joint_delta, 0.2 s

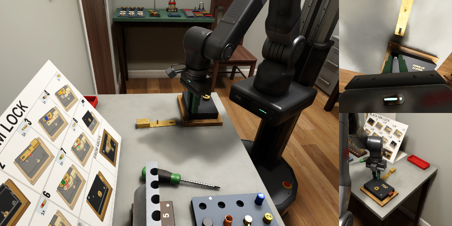R joints -5 35 100 0 45 -167, 490 -26 60, -1 0 -100, -13 -99 0, 16. Torso joints 415. Base. Camera 942 434 489, -50 -65 -58, -81 59 3

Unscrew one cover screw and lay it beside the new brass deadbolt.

R501500499502502717500 B500500500
